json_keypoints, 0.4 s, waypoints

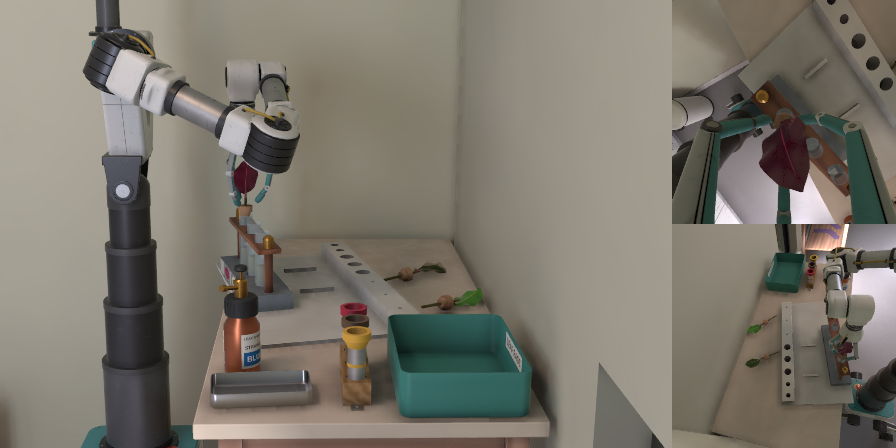R 276 12 209, 0 5 -100, 55 -83 -4, 46, tips 0 -29 200, 26 15 199, -26 15 200. Base. Camera 443 -2296 705, 2 97 -24, 100 -2 0
{"arm": {"points": [275.4, 5.2, 329.0, 257.8, 39.2, 210.6, 294.0, -15.8, 207.8], "thumb": [0.0, -28.8, 199.8], "index": [25.7, 15.0, 199.3], "middle": [-25.5, 14.6, 199.7]}, "base": [0.0, 0.0, 0.000]}

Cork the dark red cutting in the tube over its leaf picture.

{"arm": {"points": [277.0, 15.0, 325.9, 266.9, 33.1, 205.9, 287.7, -2.4, 205.9], "thumb": [0.0, -15.6, 199.8], "index": [15.9, 9.6, 199.3], "middle": [-13.9, 8.1, 199.7]}, "base": [0.0, -0.2, 0.000]}
